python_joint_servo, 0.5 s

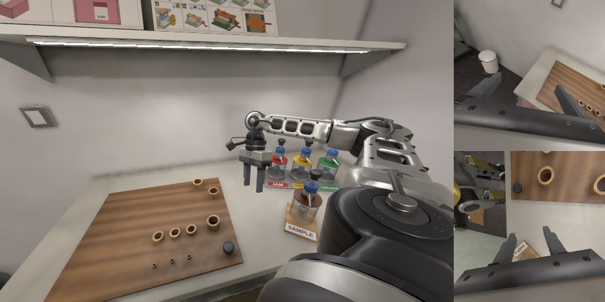R joints 83 92 -83 106 -70 98 -56, 298 -413 1027, -21 29 -93, 91 -28 -30, 55. L joints 129 81 -116 139 -122 56 59, 450 247 1169, 82 -17 -54, -20 -98 1, 110. Torso joints 469. Base. Head -48 29. Camera 101 -67 1369, 59 -65 -48, -74 -67 0
right.servo_j([1.445, 1.611, -1.450, 1.847, -1.230, 1.707, -0.985])
right.gripper.move(0.055)
left.servo_j([2.249, 1.411, -2.019, 2.421, -2.134, 0.985, 1.028])
left.gripper.move(0.110)
torso.move(0.469)
base.move(0.000, 0.000, 0.000)
head.move(-0.834, 0.500)

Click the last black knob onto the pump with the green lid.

right.servo_j([1.365, 1.546, -1.492, 1.933, -1.153, 1.596, -1.247])
